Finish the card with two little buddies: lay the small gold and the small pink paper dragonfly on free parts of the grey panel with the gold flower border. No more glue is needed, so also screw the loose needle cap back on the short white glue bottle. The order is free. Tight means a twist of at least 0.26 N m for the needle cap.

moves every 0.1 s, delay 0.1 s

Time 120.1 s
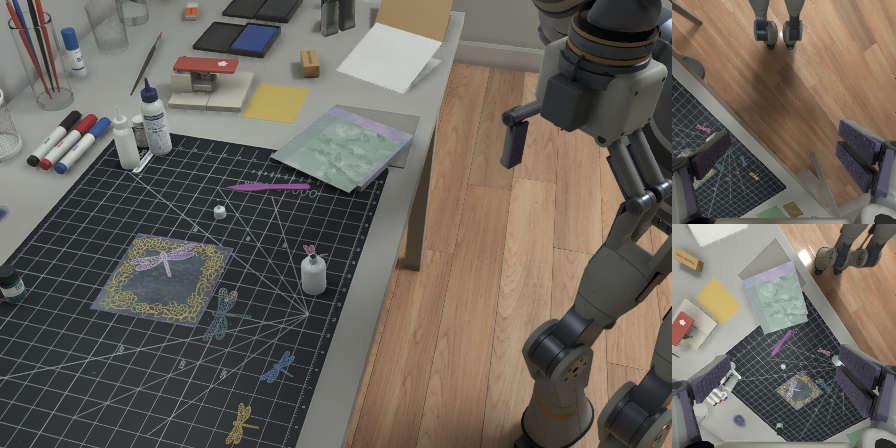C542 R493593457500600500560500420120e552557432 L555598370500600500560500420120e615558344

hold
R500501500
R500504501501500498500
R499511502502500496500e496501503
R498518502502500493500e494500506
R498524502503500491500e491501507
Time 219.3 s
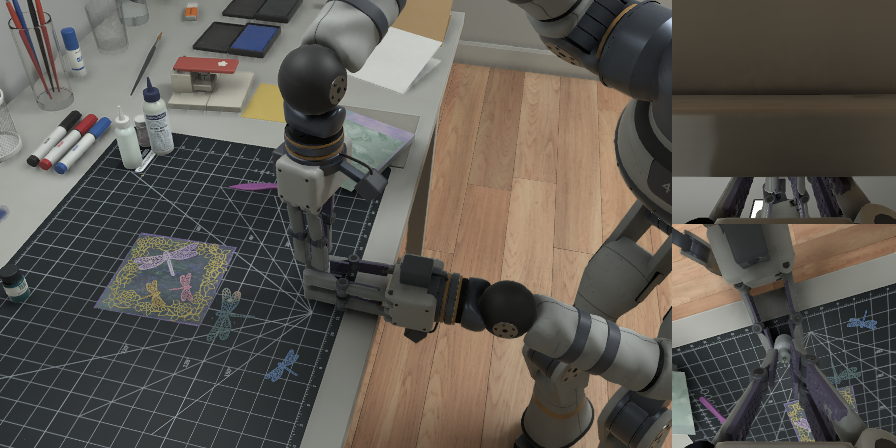C542 R497642400500600500445500417015e537560448 L498653399403500526474500403029e619667370

R500500499500512500500
R500501499500513500500
R500501500499513500500
R500501500499513500500
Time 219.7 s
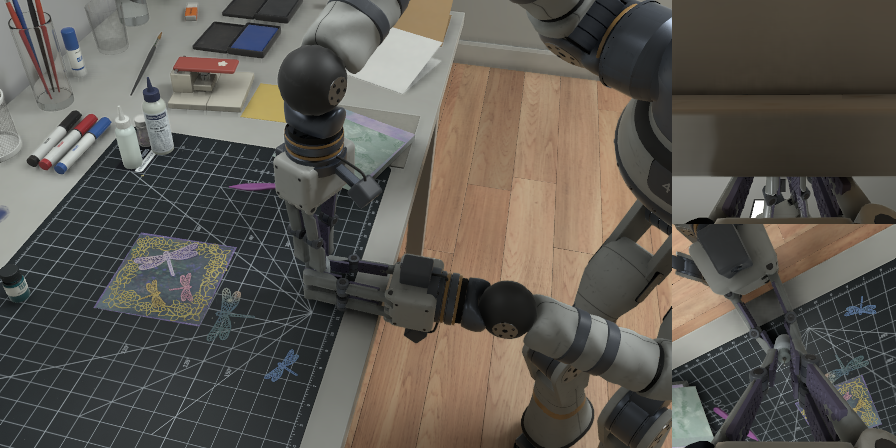C542 R497642400500600500433500426015e538559447 L498653399403500526474500403029e619667370

R500501500500513500500
R500501500500513500500
R500501500500513500500
R500501500500513500500
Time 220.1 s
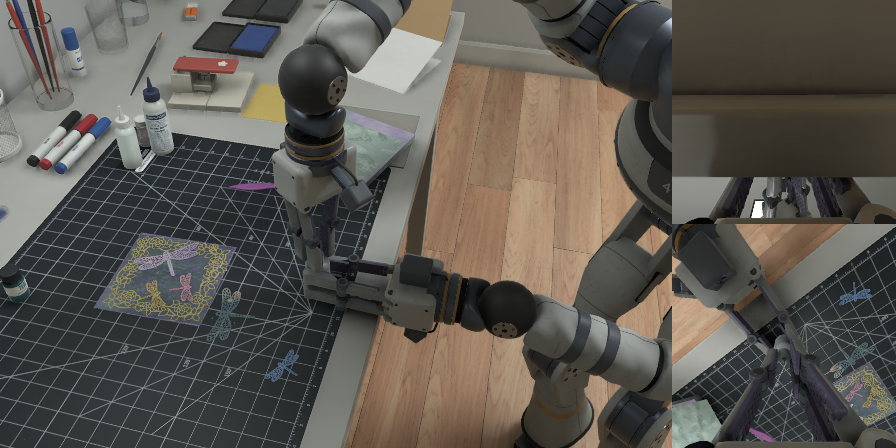C542 R497642400500600500419500441015e539558446 L498653399403500526474500403029e619667370

R500501500500517500500
R500501500500527500500
R500501500500534500500
R500501500500537500500
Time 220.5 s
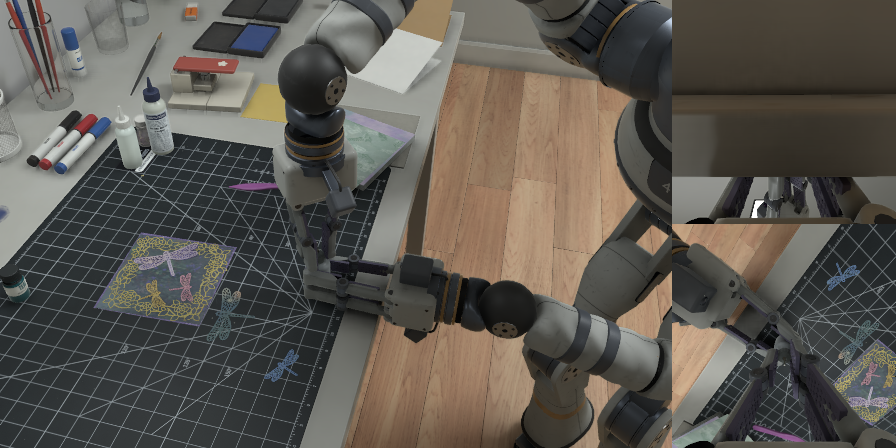C542 R497642400500600499406500466015e541558444 L498653399403500526474500403029e619667370

R500501500500533500500
R500501500501523500500
R500501500501515500500
R500501500500512500500
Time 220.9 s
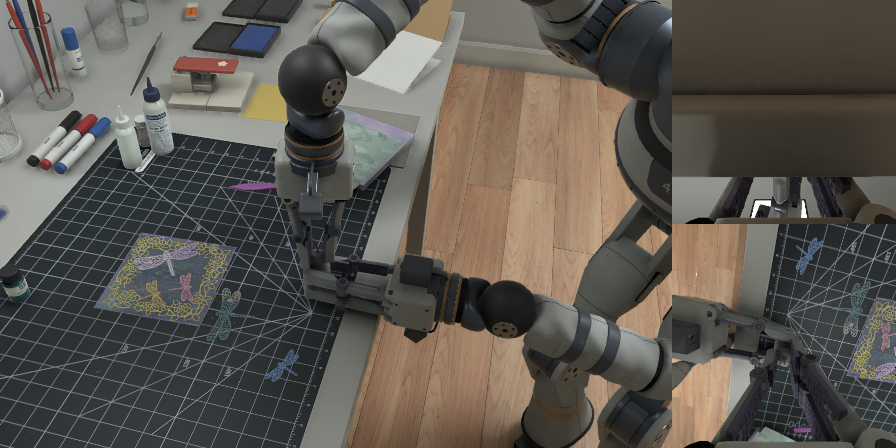C542 R497642400500600500400500508015e544557440 L498653399403500526474500403029e619667370

R500501500500512500500
R500501500500513500500
R500501500500513500500
R500501500500513500500
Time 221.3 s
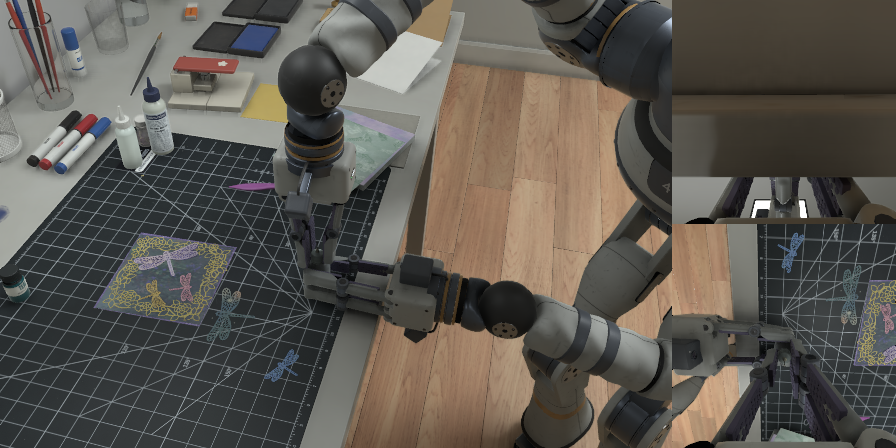C542 R497642400500600500403500526015e545557438 L498653399403500526474500403029e619667370

R500501500500513500500
R500501500500512500500
R500501500500512500500
R500501500500513500500
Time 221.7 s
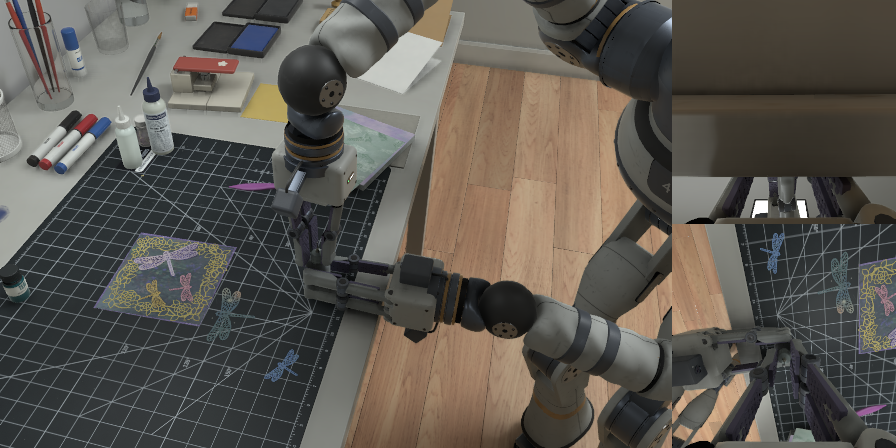C542 R497642400500600499408500540015e546557437 L498653399403500526474500403029e619667370

R500501501501510500500
hold
R500501500
hold
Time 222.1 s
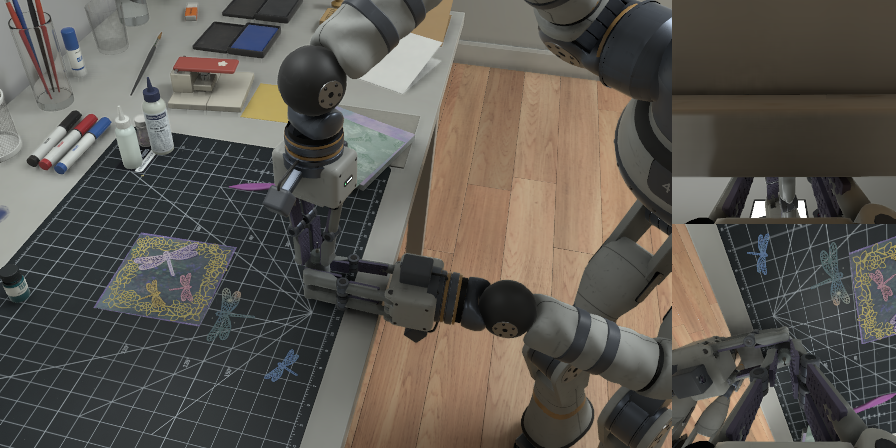C542 R497642400500600500413500550015e547558436 L498653399403500526474500403029e619667370

hold
R500501500500500500511
hold
hold
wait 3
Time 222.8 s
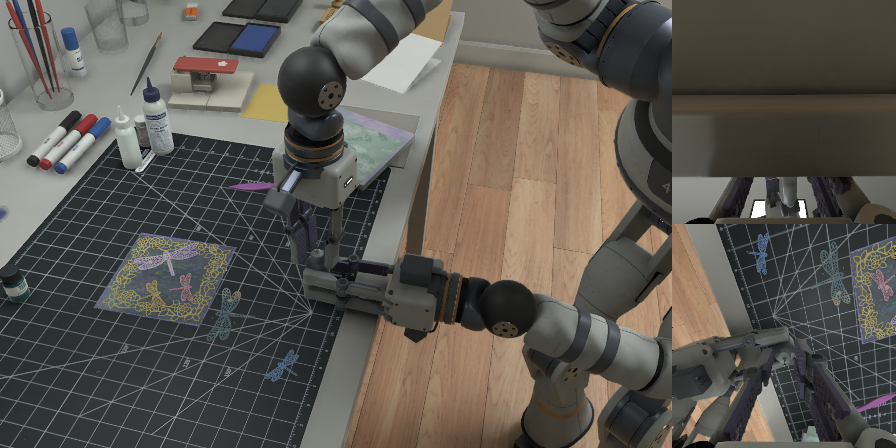C542 R497642400500600500414500550026e547558436 L498653399403500525475500403029e619667370

hold
hold
R500499500500492500500
R500498500500482500500
R500498500500468500500
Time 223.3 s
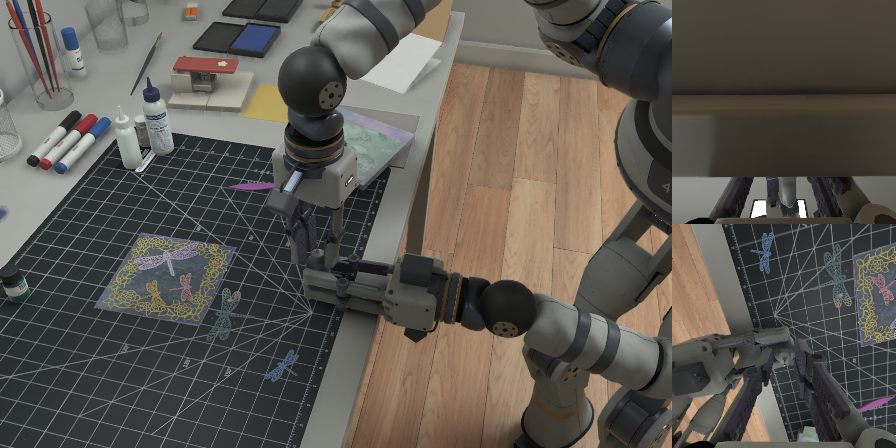C542 R497642400500600500408500540026e546557437 L498653399403500525475500403029e619667371

R499499500500455500500
R500500500499447500500
R500500500499446500500
R500500500500446500500e488503515
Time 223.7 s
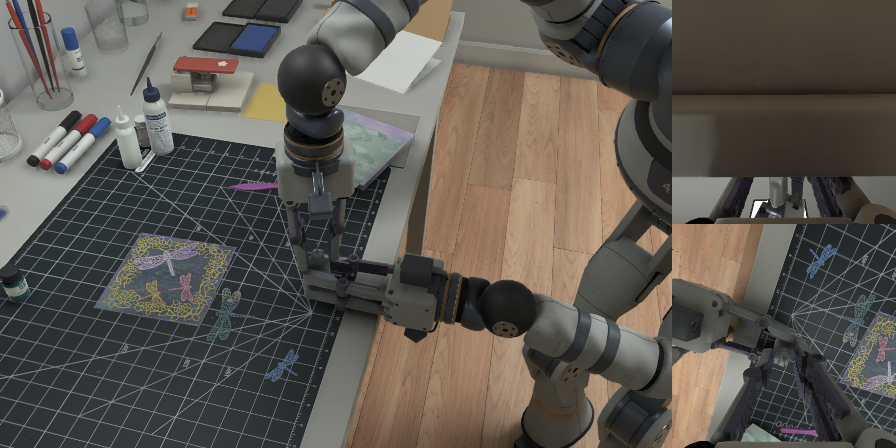C542 R497642400500600500402500480026e544557440 L498653399403500525475500403029e619667371

R500500500500446500500
R500500500500446500500
R500500500500447500500
R500500500500447500500
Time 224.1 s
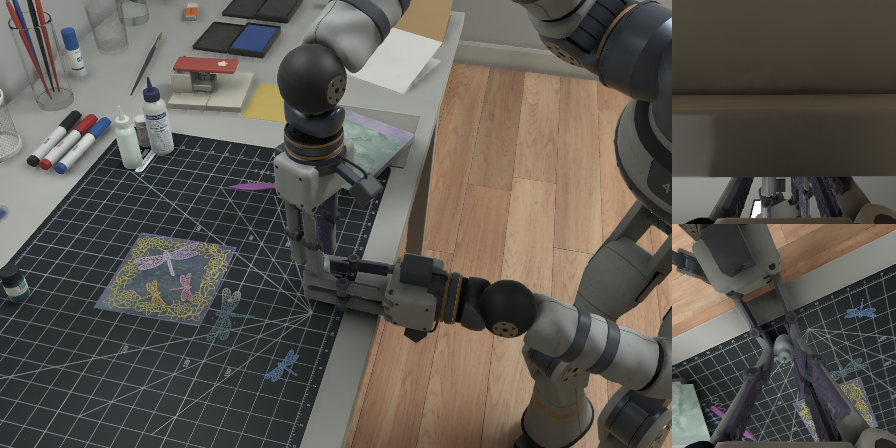C542 R497642400500600500453500412026e538559447 L498653399403500525475500403029e619667371

R500500500500447500500e488507513
R500500500500447500500
R499500500500447500500
R499500500500446500500
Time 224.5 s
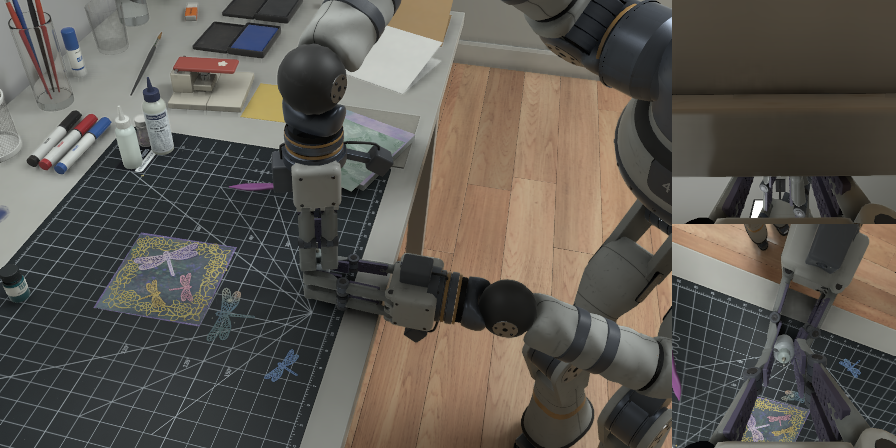C542 R497642400500600500528500404026e533562452 L498653399403500525475500403029e619667371

R500500500500446500500
R500500500499446500500
R500500500500447500500e491510510
R500500500500447501500
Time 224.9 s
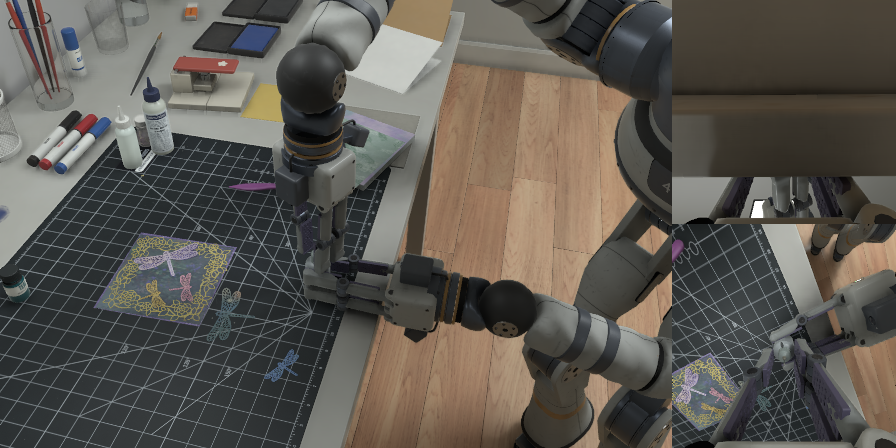C542 R497642400501600500587500451026e530566455 L498653399403500525475500403029e619667371

R500500500500447501500
R500500500500447500500
R500500500500446500500
R500500499500447500500
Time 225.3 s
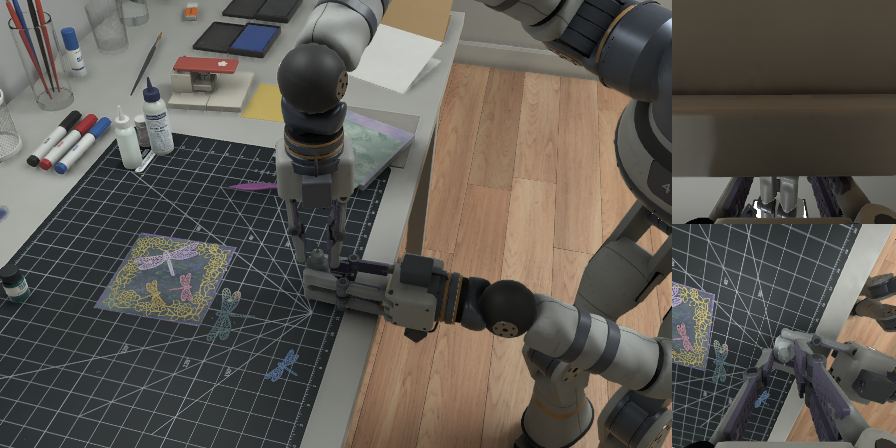C542 R496642400500600500596500527026e527569458 L498653399403500525475500403029e619667371

R501501499500447500500
R500500500500446500500e493510506
R500500501500446501500
R499500500500446501500
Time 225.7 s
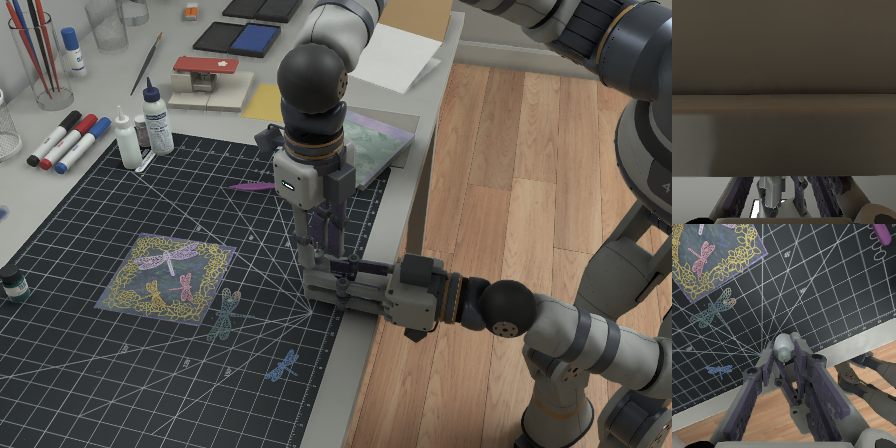C542 R497642400500600500551500586026e525572460 L498653399403500525475500403029e619667371

R500501500500449500500
R500500500500468500500
R500500500500488500500
hold
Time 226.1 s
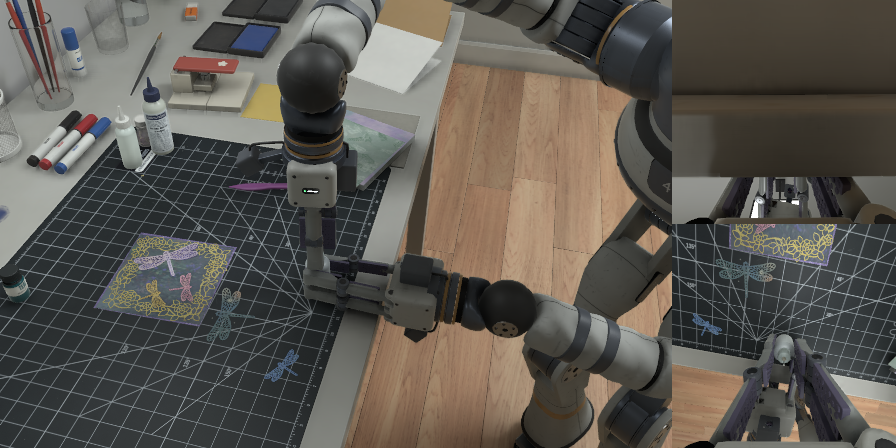C542 R497642400500600500504500600026e524574461 L498653399403500525475500403029e619667371

R500500500500500500474
R500500500
hold
hold
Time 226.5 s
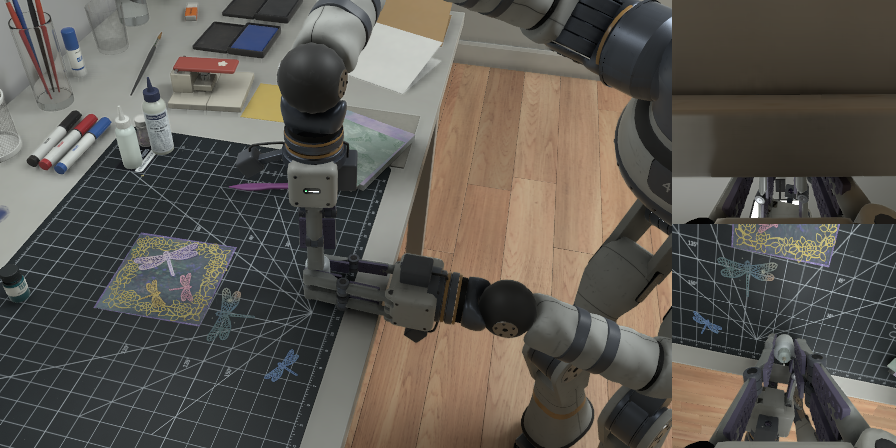C542 R497642400500600500504500600016e524574461 L498653399403500525475500403029e619667371

hold
hold
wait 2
R500500500500509500500
R500501500500524500500
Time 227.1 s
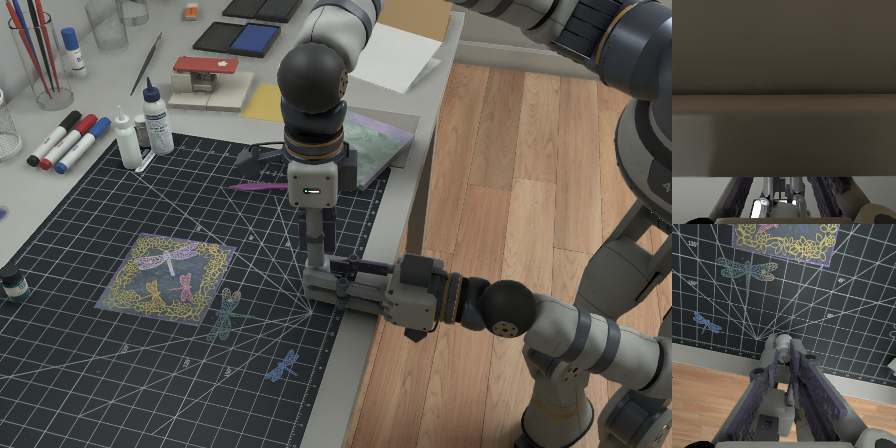C542 R497642400500600500505500600015e524574461 L498653399403500525475500403029e619667371

R500501500500535500500
R500502500500538500500
R500502500500534500500
R500501500500523500500
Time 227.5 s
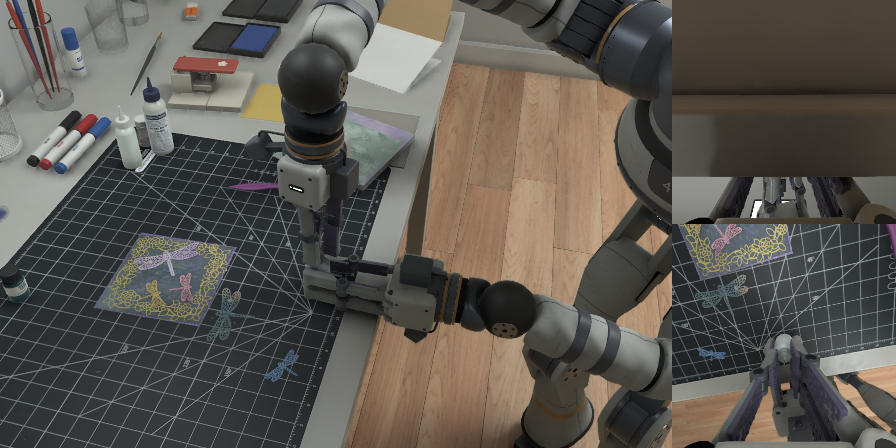C542 R497642400500600500554500584015e526571459 L498653399403500526474500403029e619667370

R500501500500516500500
R500501500500514500500
R500501500500514500500
R500501500500513499500
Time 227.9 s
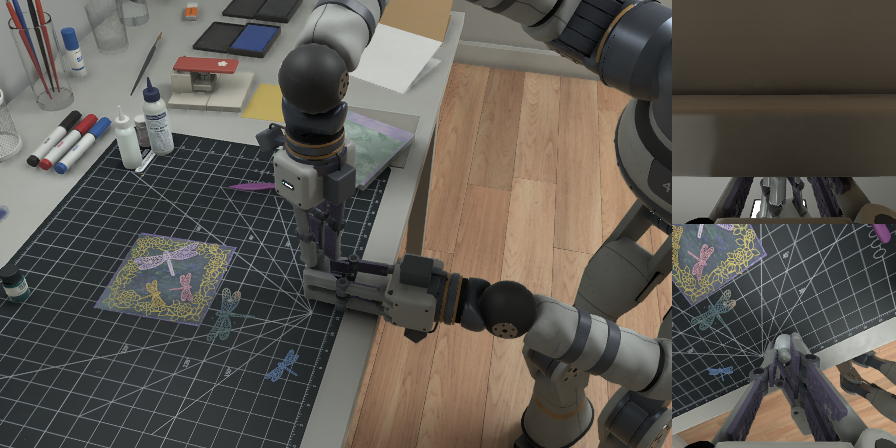C542 R497642400500600500571500570015e526570459 L498653399403500526474500403029e619667370

R500501500500513499500
R500502500500513500500
R500501499500514500500
R500501499500514500500
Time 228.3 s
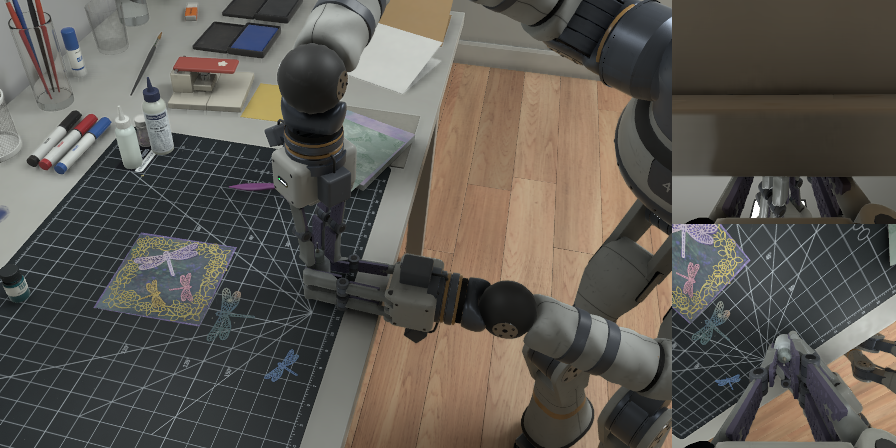C542 R497642400500600500581500558015e527569459 L498653399403500526474500403029e619667370

R500501500500513500500
R500501500500513500500
R500501500500518500500
R500501500500528500500
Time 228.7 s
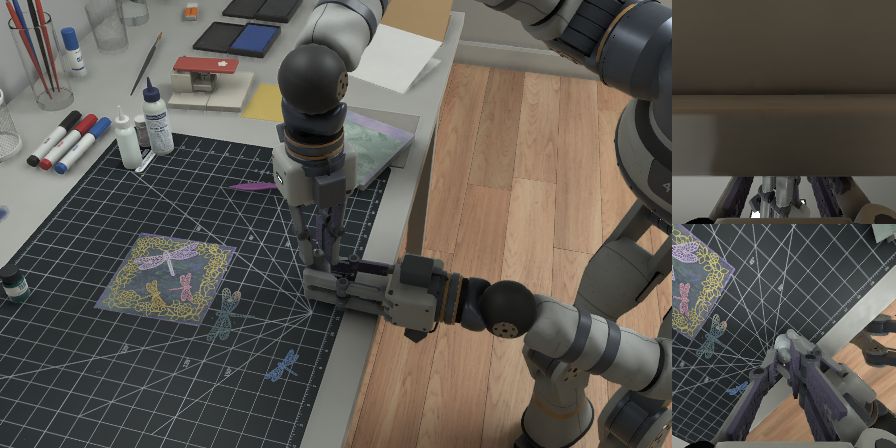C542 R497642400500600500591500541015e527568458 L498653399403500526474500403029e619667370

R500501500500531500500
R500501500500524499500
R500501499500517499500
R500500499500514500500
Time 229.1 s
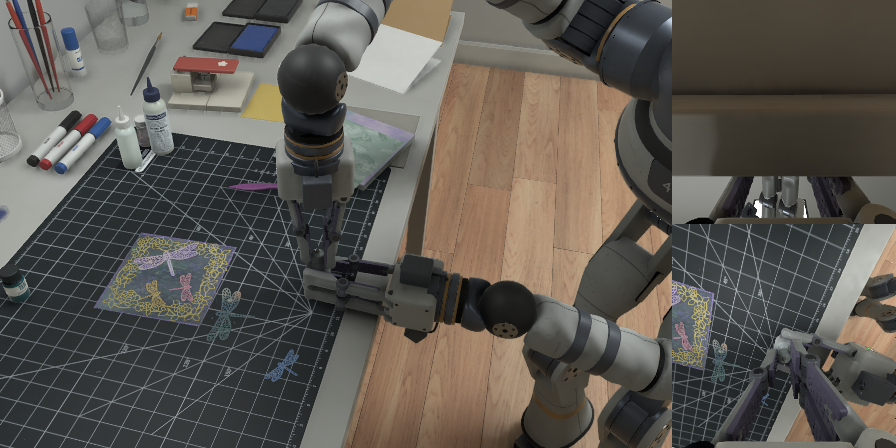C542 R497642400500600500600500503015e529566456 L498653399403501526474500403029e619667370

R500501500500513500500
R500501500500513500500
R500501500500518500500
R500501500500529500500
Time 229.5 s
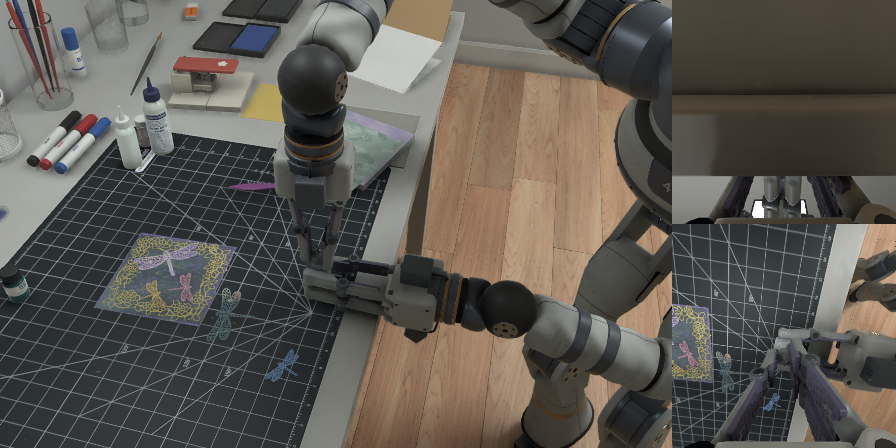C542 R497642400500600500599500487015e530566456 L498653399403500526474500403029e619667370

R500501500500531500500
R500500500500523500500
R500500499500516500500
R500501500500513500500
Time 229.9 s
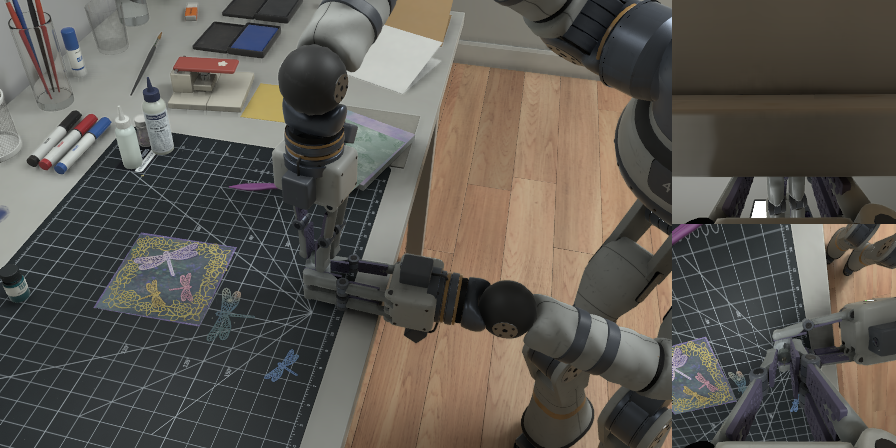C542 R497642400500600500588500452015e532564454 L498653399403500526474500403029e619667370

R500501500500513499500
R500501500500513499500
R500501499500519500500
R500501499500529500500
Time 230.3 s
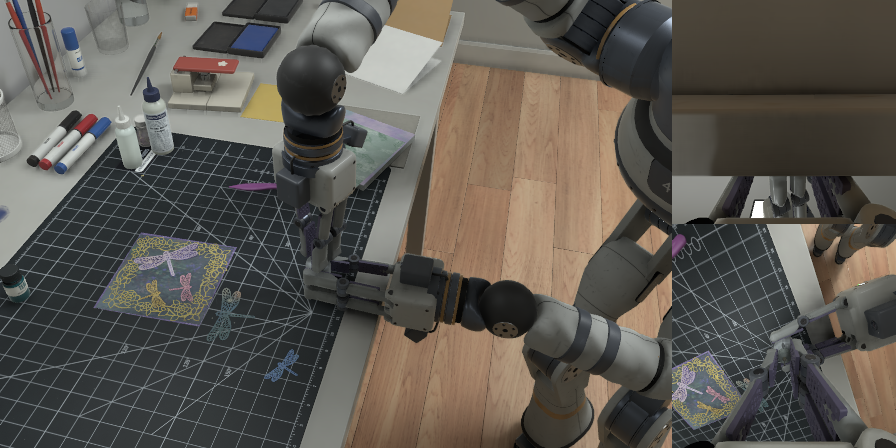C542 R497642400501600500577500436015e532563453 L498653399403500526474500403029e619667370

R500501499500531500500
R500501500500523500500
R500501500500517500500
R500501500500514500500
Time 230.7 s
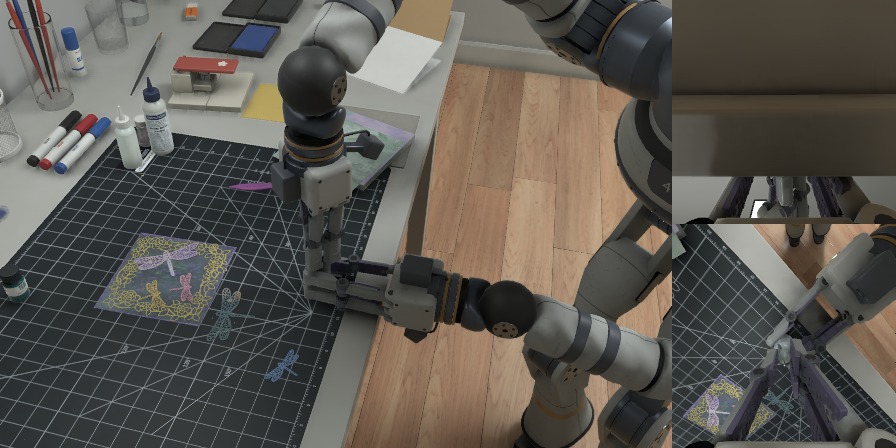C542 R497642400500600500547500412015e535561450 L498653399403500526474500403029e619667370

R500501500499513500500
R500501500500513500500
R500501500500519500500
R500501499500529500500
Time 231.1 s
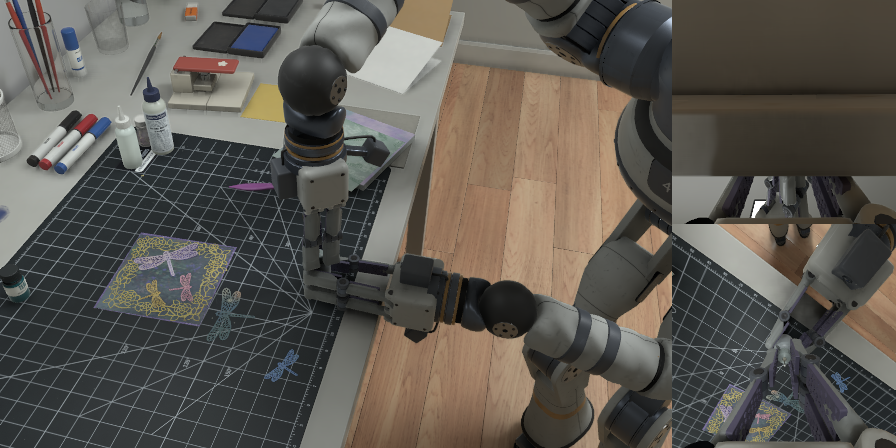C542 R497642400500600500527500404015e536560449 L498653399403500526474500403029e619667370

R500501499500531500500
R500500500500499500500 L500500500500500500500
hold
hold
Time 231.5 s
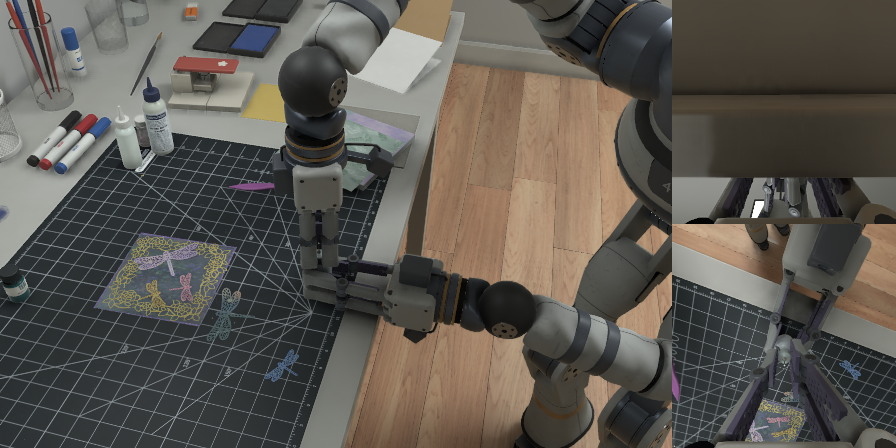C542 R497642400501600500515500401015e537560447 L498653399403500526474500403029e618666370

hold
hold
R499500500500504500500
R499500500500509500500
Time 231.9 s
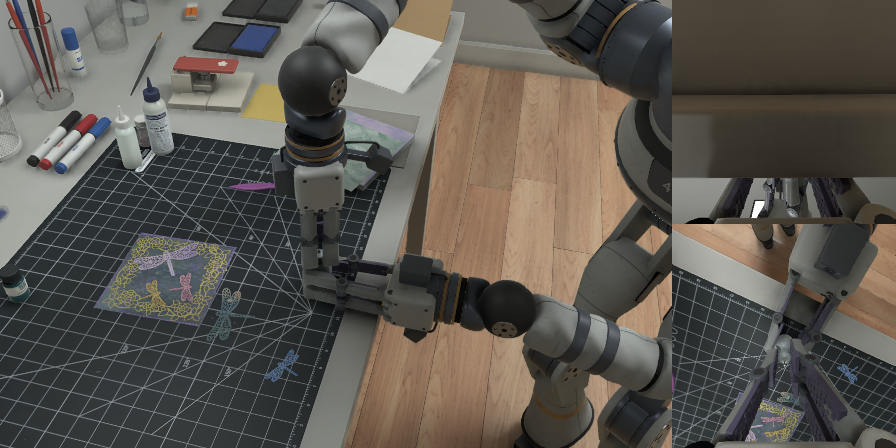C542 R497642400501600500516500401015e537560448 L498653399403500526474500403029e619667370

R499500500500512501500
R499500500500512501500
R500500500500508500500
R500500500500504500500
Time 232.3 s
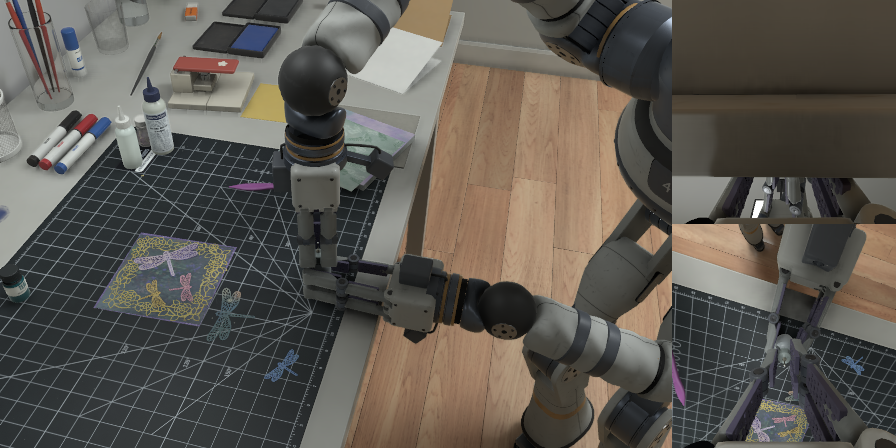C542 R497642400500600500501500400015e538559447 L498653399404500527473500404029e618666369

hold
hold
R500500500500506500500
R500500500500511500500
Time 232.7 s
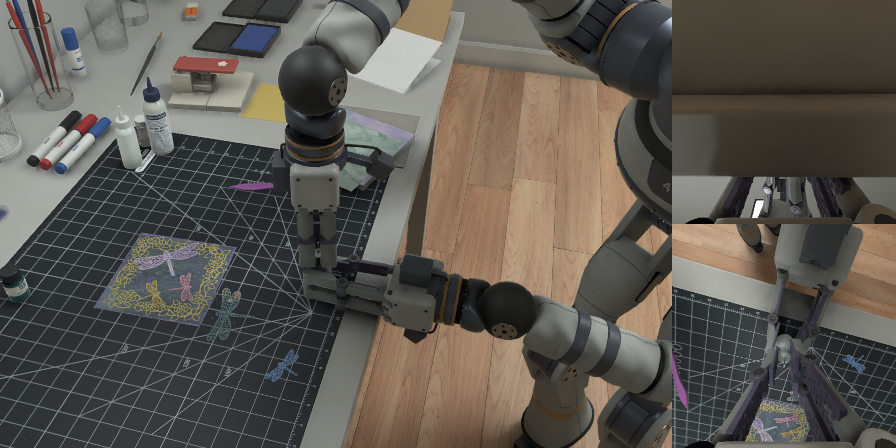C542 R497642400500600500500500400015e538559447 L498653399404500527473500404029e618666369

R500500500500513500500
R499500500500513500500
hold
R499501500500504501500
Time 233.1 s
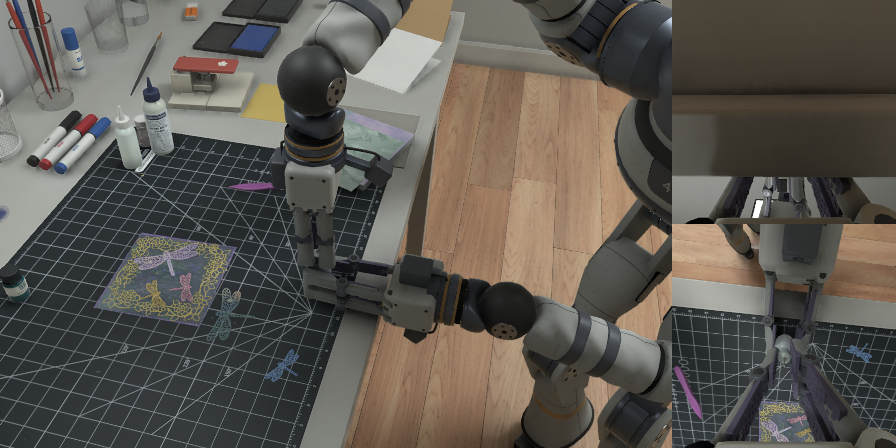C542 R497642400501600501483501401015e539559446 L498653399404500527473500404029e618666369

hold
hold
R500501500500505500500
R500501500500510500500
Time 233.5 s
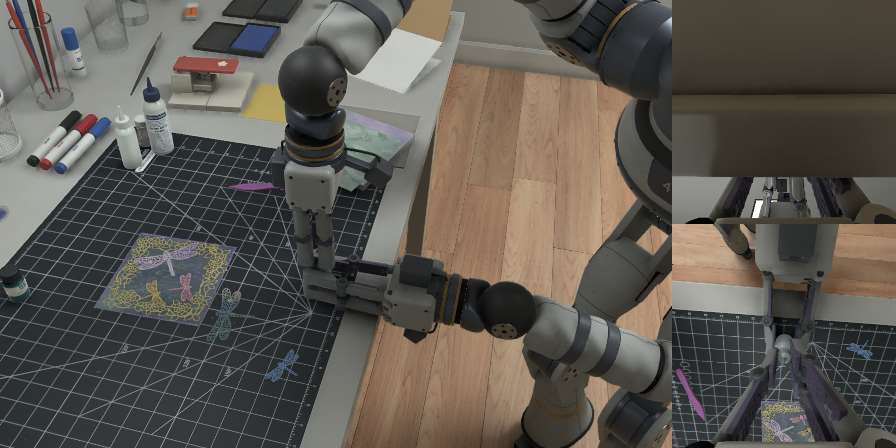C542 R497642400500600501481501402015e539559445 L498653399404500527473500404029e618666369

R500501500500513500500
R500501500500513500500
hold
R500501500500503500500
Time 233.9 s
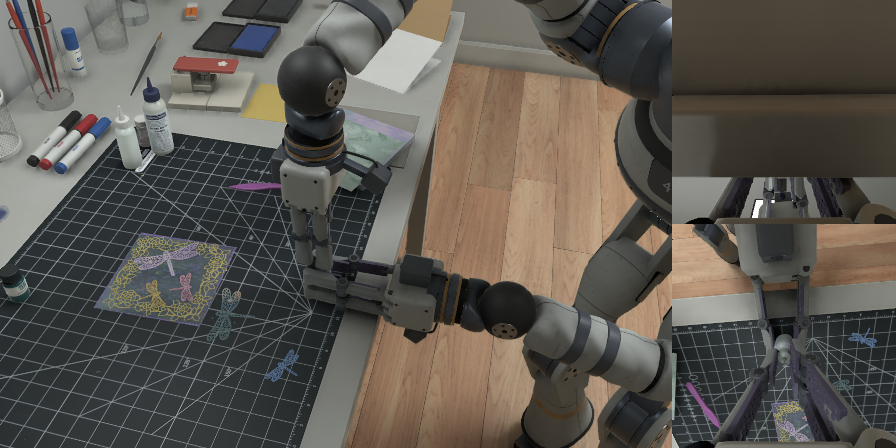C542 R497642400501600501465501406015e540558444 L498653399404500527473500404029e619666369

hold
hold
R500501500500503500500
R500501500500506500500
R500501500500507500500
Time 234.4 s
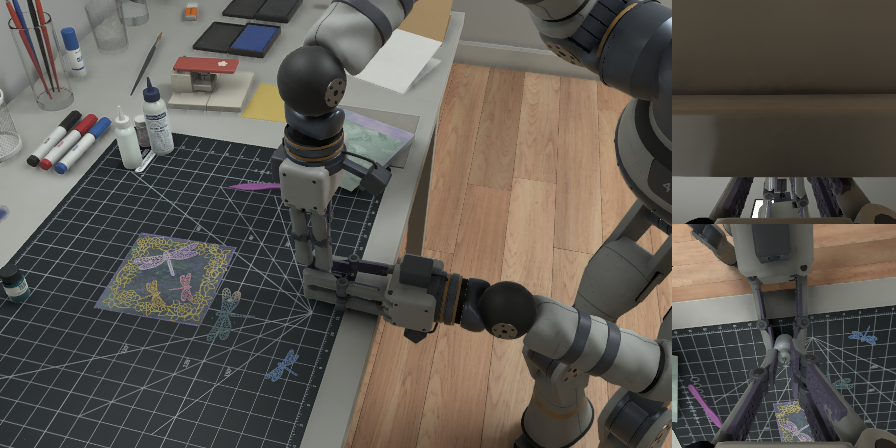C542 R497642400501600501462501407015e541558444 L498653399404500527473500404029e619666369

R500501500500507501500
R500501500500507501500
R500501500500508500500
R500501500500508500500
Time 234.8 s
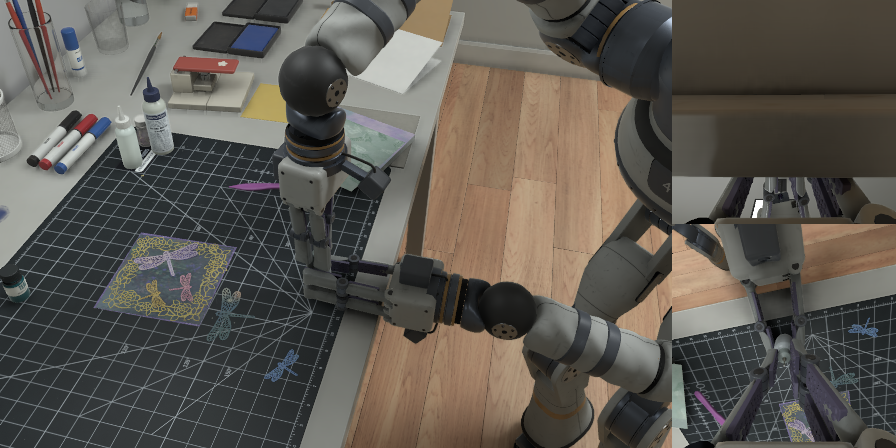C542 R497642400500600501455501411015e541558443 L498653399404500527473500404029e619666369

R500501500500507500500
R500501500500505500500
hold
hold
